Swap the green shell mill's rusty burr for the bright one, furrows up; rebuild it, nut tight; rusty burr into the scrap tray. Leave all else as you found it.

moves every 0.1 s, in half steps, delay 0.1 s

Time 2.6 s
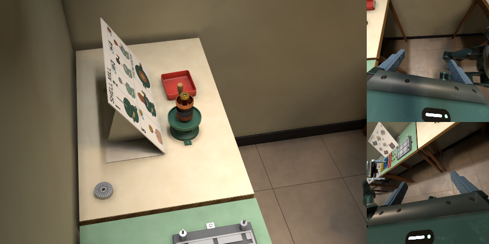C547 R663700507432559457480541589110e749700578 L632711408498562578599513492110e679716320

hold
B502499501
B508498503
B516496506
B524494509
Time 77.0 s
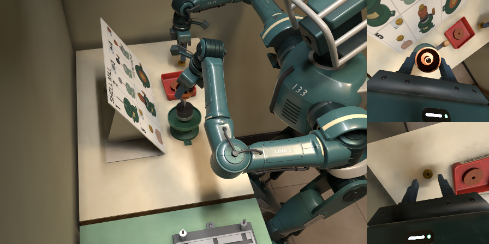C547 R500758577500600500519500402049e567705611 L501722490468591526562499579057e527700407

R500548500 L500542500
R500534500 L500548500
R498520501500502500465 L499548498
R500508500 L499536498
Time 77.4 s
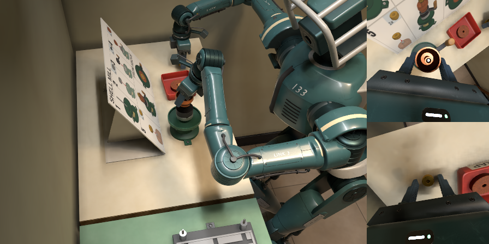C547 R500766577500600500518500402044e567706611 L501732490469591526562499578057e528706405

L499522498
R500500500 L499510498
hold
hold
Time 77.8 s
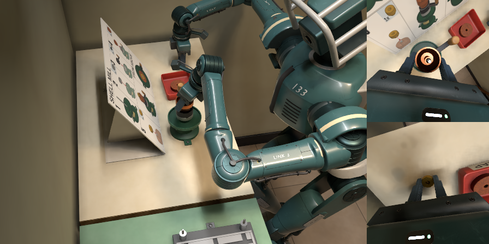C547 R500766577500600500518500402028e567706611 L501735490468591526562499578057e528707405

hold
L500500500500500500500
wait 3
R500476500 L499502498500500500521
R500448497500498500500
R501420492500496500500 L499500498
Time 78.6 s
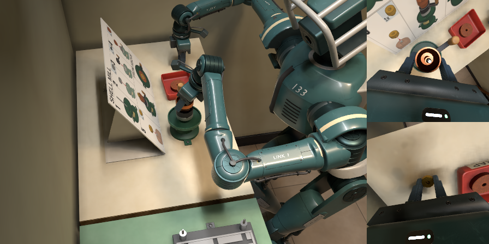C547 R500761577500600500518500402028e567705611 L501735490468591526562500578067e528707405

R501410482500494500500 L502496499499500498500
R500410457500488500500 L513482490
R500424432500480500500 L527470479
R499438414500474500500 L539456459
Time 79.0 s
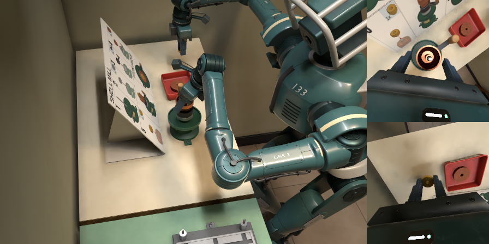C547 R500743568500600500527500404028e561706609 L503732488469592525562500578078e528706403

R500448406500470500500 L543452441
R501454403500470500500 L539462424
R501454400500470500500e417492455 L531474410
R498454400499470498500e423474453 L525480402500500500500
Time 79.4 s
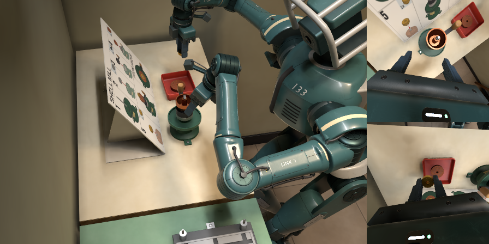C547 R500733548500600500547500412028e544707601 L511723473468591525562500579078e533703390

R500454402499470498500e430456448 L524482400e526498449
R500460399500470500500e436444443 L524484400e552504417
R500464399500468500500e443440443 L523488399e561506412
R500470396500468500500e449436438 L521484403
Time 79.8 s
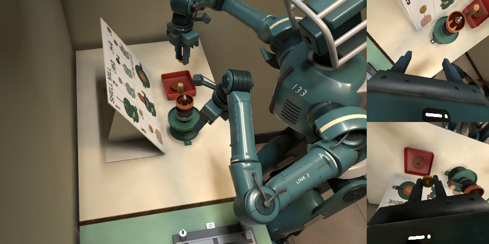C547 R500724527500600501566500425028e530696589 L516720452468591526562500579078e544705372

R500482396500468500500e453444433 L521488416
R499492394498468501500e451464424 L517492434
R499498392497466500500e449482415 L512492450
R499502394497468500500e454490414 L505496474
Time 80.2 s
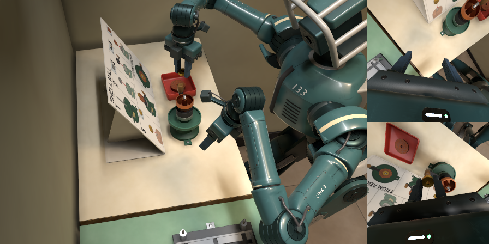C547 R500721504500600501582500443028e519688573 L520717437468591526562499579078e555706361

R499504404498470501500e463492420
R500504424500476500500
R501502446500484500500
R501500472498492501500
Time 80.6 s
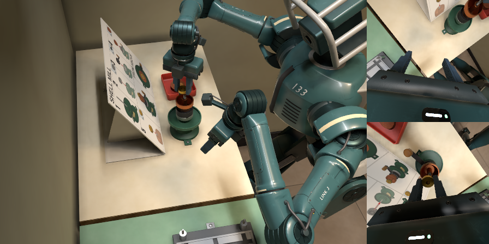C547 R500722488500600501591500458028e513687558 L520717436469591525562499578078e556706361

R500500490
hold
hold
R505500514
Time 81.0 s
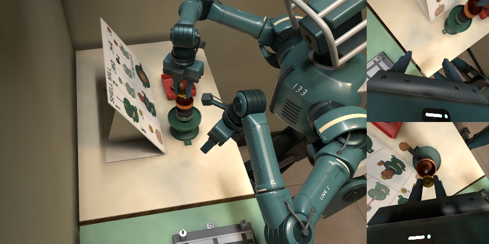C547 R500722486500600500591500459028e513687558 L520717436469591525562499578078e556706361

R510500525
R509506521
R505514509
R501518502502500499500
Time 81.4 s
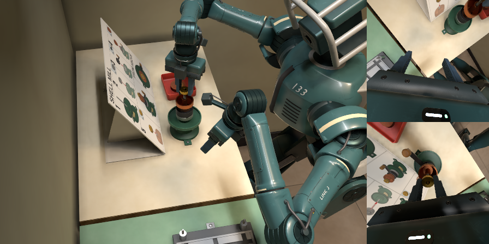C547 R501723490500600500591500459028e514688561 L520717436469591525562499578078e556706361

R500516503
R501514502
R500512500
R500510500
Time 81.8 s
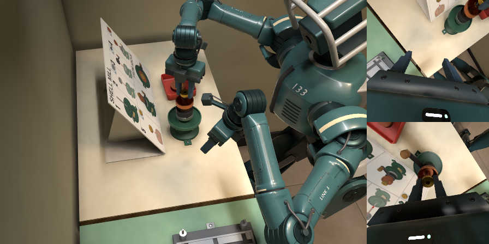C547 R501726490500600500591500459028e514689562 L520717436469591525562499578078e556706361

hold
hold
R501500502500544500500
R501502502500590500500e505488506
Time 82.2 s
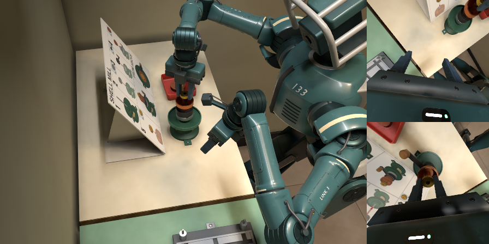C547 R501727490500600500586500449028e514689562 L520717436469591525562499578078e556706361

R501502502499610498500
R501502502499612498500
R501502502499614498500e506484505
R500502500499614498500
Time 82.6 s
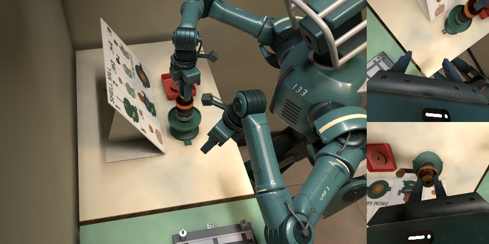C547 R501727490500600500522500403028e515686562 L520717436469591525562499578078e556706361

R500502500499612498500
R500502500497612500500
R500502500497614500500e508482507
R500502500499612498500
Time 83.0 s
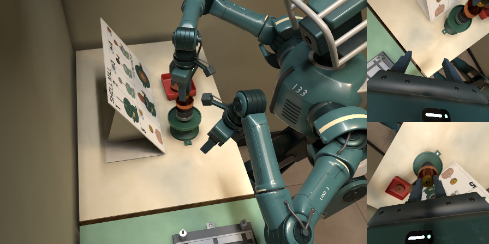C547 R501727490500600500444500417028e516683563 L520717436469591525562499578078e556706361

R500502500500612500500
R500502500500614500500 L500500500
R500502500500612500500e508480504
R500502500498612501500
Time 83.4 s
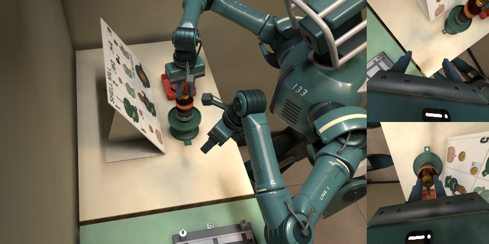C547 R501727490500600500401500485028e517679563 L520717436469591525562499578078e556706361

R500502500500612500500
R500502500500612500500
R500502500500612500500e510478500
R500502500499612498500
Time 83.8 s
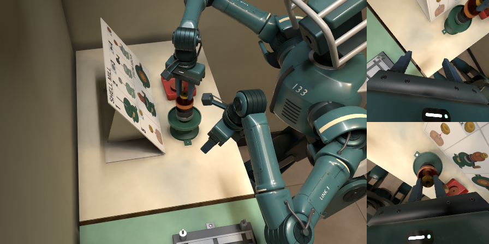C547 R501727490500600500421500562028e519675563 L520717436469591525562499578078e556706361

R500502500500612500500
R500502500500612500500
R500502500498612501500e512476499
R500502500498614501500
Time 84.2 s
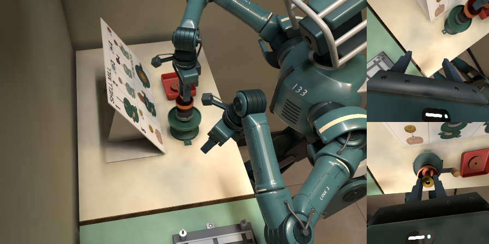C547 R501727490500600500491500600028e521670562 L520717436469591525562499578078e556706361

R500502500499612498500
R500502500499614498500
R500502500497612500500e515474496
R500502500498612501500
